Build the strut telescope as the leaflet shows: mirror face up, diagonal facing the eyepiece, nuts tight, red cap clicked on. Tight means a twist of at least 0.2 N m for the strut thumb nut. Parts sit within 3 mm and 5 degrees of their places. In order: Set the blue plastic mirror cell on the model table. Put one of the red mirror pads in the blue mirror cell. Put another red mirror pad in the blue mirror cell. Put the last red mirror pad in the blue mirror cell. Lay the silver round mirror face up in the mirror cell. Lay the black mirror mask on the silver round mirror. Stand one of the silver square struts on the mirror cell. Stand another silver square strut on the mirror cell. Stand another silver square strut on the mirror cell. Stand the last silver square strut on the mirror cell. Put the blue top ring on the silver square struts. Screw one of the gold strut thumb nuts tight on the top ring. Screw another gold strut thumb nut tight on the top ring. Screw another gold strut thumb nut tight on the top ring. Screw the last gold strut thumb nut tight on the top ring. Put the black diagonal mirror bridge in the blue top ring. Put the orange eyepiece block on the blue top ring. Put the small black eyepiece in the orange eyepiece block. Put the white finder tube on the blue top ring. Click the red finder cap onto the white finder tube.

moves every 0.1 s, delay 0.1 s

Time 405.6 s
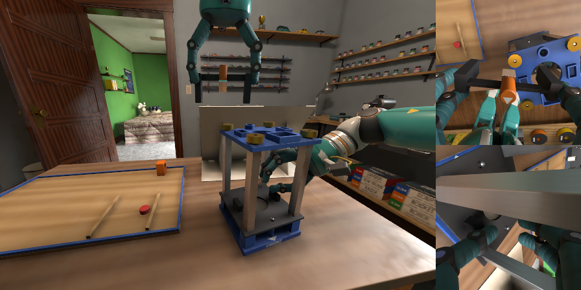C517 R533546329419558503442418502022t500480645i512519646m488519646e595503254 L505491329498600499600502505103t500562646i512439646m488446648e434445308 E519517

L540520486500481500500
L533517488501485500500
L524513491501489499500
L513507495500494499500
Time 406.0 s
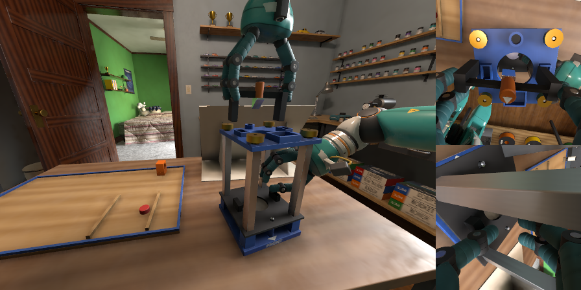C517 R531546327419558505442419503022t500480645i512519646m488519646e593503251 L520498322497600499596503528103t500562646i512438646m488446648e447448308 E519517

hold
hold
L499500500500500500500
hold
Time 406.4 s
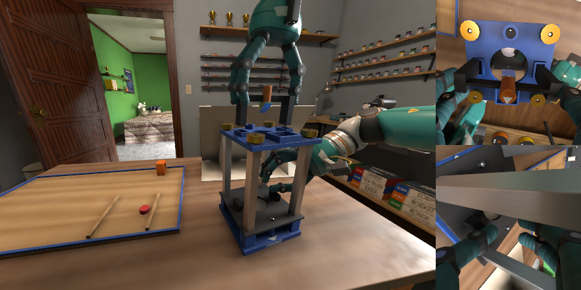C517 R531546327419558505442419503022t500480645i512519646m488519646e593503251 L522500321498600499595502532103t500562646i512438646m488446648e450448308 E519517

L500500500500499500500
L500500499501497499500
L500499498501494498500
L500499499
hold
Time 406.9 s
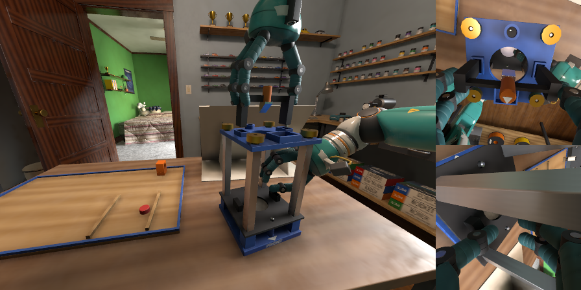C517 R531546327419558505442419503022t500480645i512519646m488519646e593503251 L522500320499600500593501536103t500562646i512438646m488446648e449448308 E519517

Rt500498501
hold
L500501500
L500504500
L500507500
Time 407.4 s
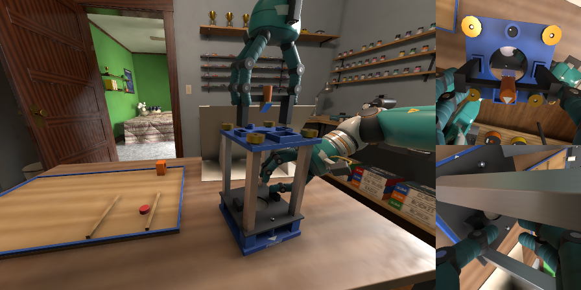C517 R531546327419558505442419503022t500480646i512519646m488519646e593503251 L522500320500600499593500537103t500562646i512438646m488446648e449449308 E519517

L500507500
L500506500
L500506500
L500507501t500485501i500522502
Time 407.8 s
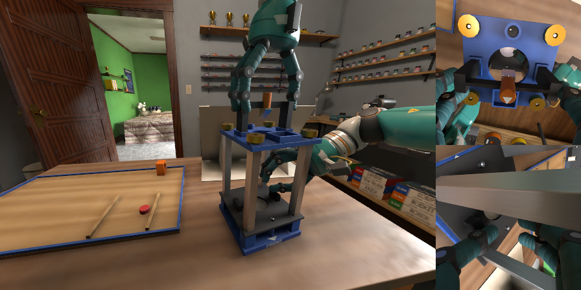C517 R531546327419558505442419503022t500480646i512519646m488519646e593503251 L522503320500600499593500537103t500562646i512438646m488446648e449450308 E519517

hold
hold
L500501500
hold
Lt500489501i500516502m500502500
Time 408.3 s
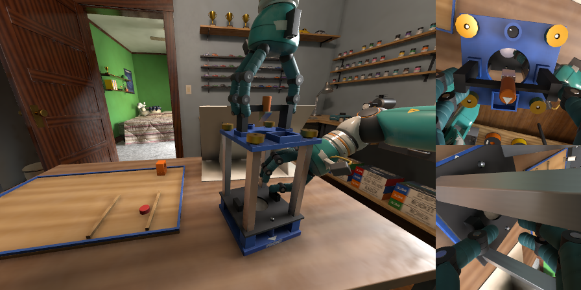C517 R531546327419558505442419503022t500480645i512519646m488519646e593503251 L522504320500600499593501537104t500563646i512438646m488446648e449451308 E519517

Rt500498500 Lt500496501i500505501m500501500
Lt500501500i500499500m500499500
L500501500t500502500i500498500m500498500
Lt500503500i500497500m500496500
Lt500504500i500496500m500495500
Lt500507500i500494501m500488500
Lt500505500i500496501m500490499
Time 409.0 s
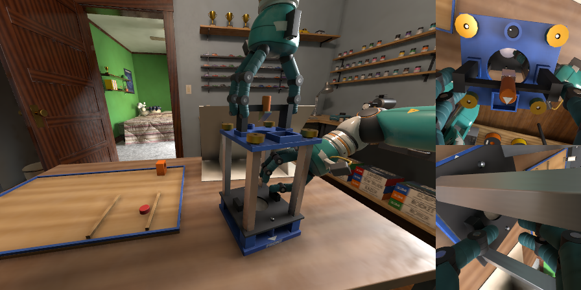C517 R531546327419558505442419503022t500480645i512519646m488519646e593503251 L522504320500600499593501538113t500567646i512433646m488441648e449451308 E519517

Lt500502500m500493499
Li500501500m500497499
L500499500
Rt500498501 L500492500
L499485501t500495500i500504500m500503500
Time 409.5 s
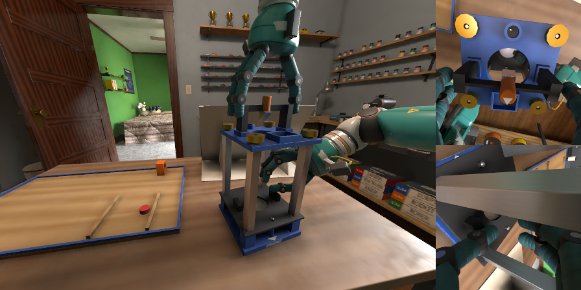C517 R531546327419558505442419503022t500480645i512519646m488519646e593503251 L522504320500600499593500537122t500570646i512431647m488432647e449451308 E519517

L495484504500498500500t500488500i500512500m500511500
L489486508500496500500t500488500i500512500
L477489517500494500500t500491500i500511500m500510500
L466493525500491500500t500495500i500512500m500510500
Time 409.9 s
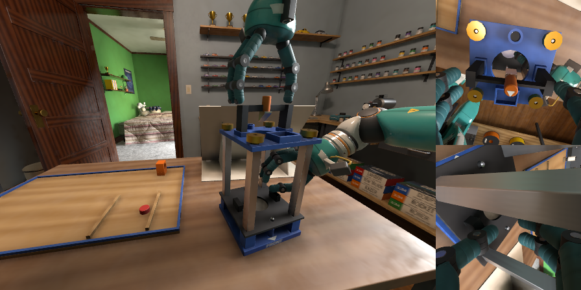C517 R531546327419558505442419503022t500480645i512519646m488519646e593503251 L520498322500600500592500540102t500560646i512441647m488441647e447448308 E519517

L459498530500488500500t500496500i500512500m500511500
L458504531500486500500t500495500i500512500m500510500
L459514530500483500500t500493500i500512500m500511500
L461523528500482501500t500492500i500512500m500511500e472507499
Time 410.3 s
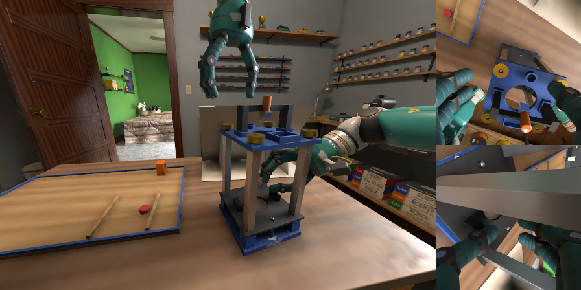C517 R531546327419558505442419503022t500480646i512519646m488519646e593503251 L504497334500600500584500555084t500554646i512454647m488452647e434448308 E519517

L464529526500482501500t500491500i500510500m500511500
L466532525500481500500t500491500i500505500m500505500
L466534525500480500500t500491500i500504500m500505500
L466533525501481500500t500490500i500502500m500504500
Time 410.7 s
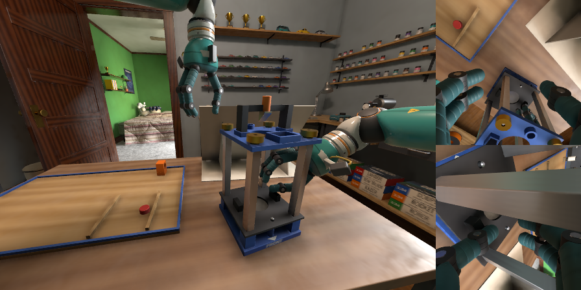C517 R531546327419558505442419503022t500480645i512519646m488519646e593503251 L488509346500600499565501576062t500544646i512466647m488464647e423453308 E519517

L466533524501481500500t500499499i500503499m500504499
L467533524500481500500t500494499i500506499m500508499
L467533525500481500500t500498500i500501500m500502500
L466533525500481500500t500491499i500504500m500505499
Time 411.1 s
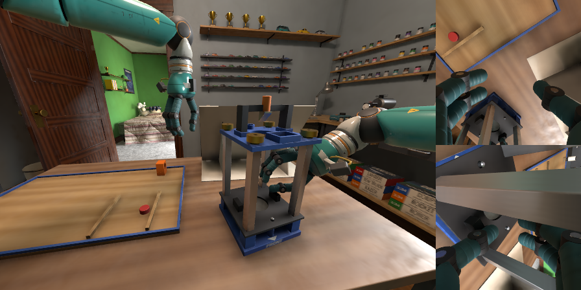C517 R531546327419558505442419503022t500480646i512519646m488519646e593503251 L473523356500600499540501591051t500537645i512469646m488469646e416460308 E519517

L466533524500481500500t500498500i500497500m500497500
L467532524501482500500
L466530525501482500500i500497500
L467525525500484500500
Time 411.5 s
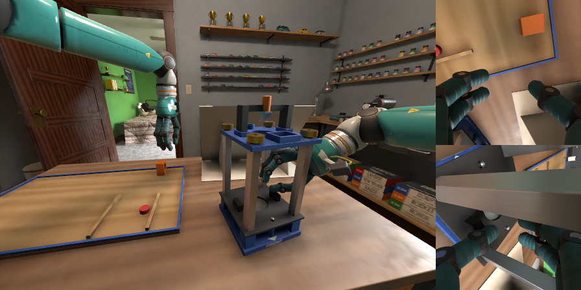C517 R531546327419558505442419503022t500480646i512519646m488519646e593503251 L458537367500600499513501599046t500532645i512469646m488469646e414467308 E519517

L471518522500487500500
L477512517501490500500
L487505509
L496502503
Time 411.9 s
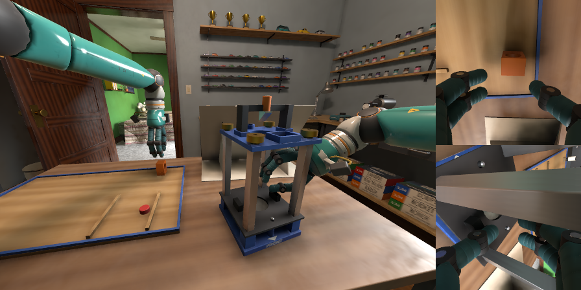C517 R531546327419558505442419503022t500480646i512519646m488519646e593503251 L445546376501600499492501600047t500533645i512468646m488468646e417474309 E519517

hold
L500500500
Rt500497500 L500501500
L500510500
L501519500
